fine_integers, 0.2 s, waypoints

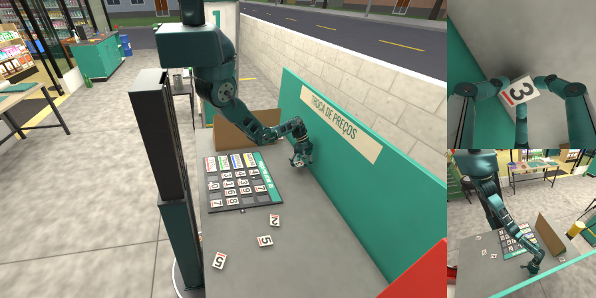R 546 176 39, 0 1 -100, -64 77 0, 44, tips 0 -29 152, 26 15 152, -27 16 152. Base. Camera 21 -645 819, 10 79 -60, 99 -14 -2
54631,17596,3917,-10639,29529,84,4384,0,-2945,15190,2579,1489,15181,-2722,1572,15198,0,0,0

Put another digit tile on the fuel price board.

52368,18412,4710,-8340,29945,769,2892,0,-2378,15025,2029,1175,14978,-2222,1071,14999,4,0,-2
